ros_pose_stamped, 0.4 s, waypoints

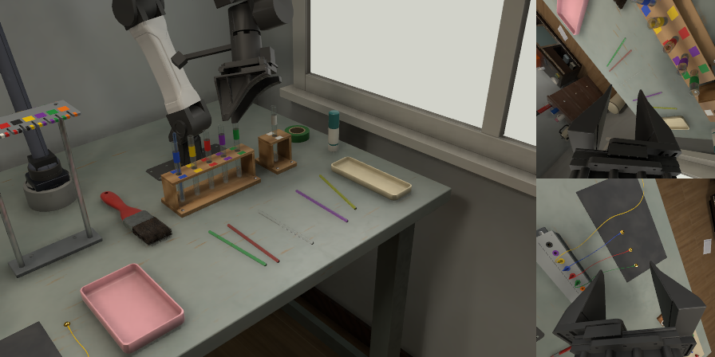R 336 -326 877, 40 24 -88, 90 -27 34, 75. L 273 277 948, 43 -29 -85, -46 74 -49, 43. Camera 1036 -247 1343, -68 54 -50, 64 77 -4
right_pose: {position: {x: 0.3358, y: -0.3261, z: 0.8770}, orientation: {x: 0.761, y: 0.602, z: 0.239, w: 0.033}}
right_gripper: {position: 0.0750}
left_pose: {position: {x: 0.2734, y: 0.2766, z: 0.9481}, orientation: {x: -0.288, y: 0.918, z: -0.212, w: 0.168}}
left_gripper: {position: 0.0433}

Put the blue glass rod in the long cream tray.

left_pose: {position: {x: 0.2416, y: 0.2462, z: 0.9579}, orientation: {x: -0.044, y: 0.958, z: -0.171, w: 0.227}}
left_gripper: {position: 0.0361}
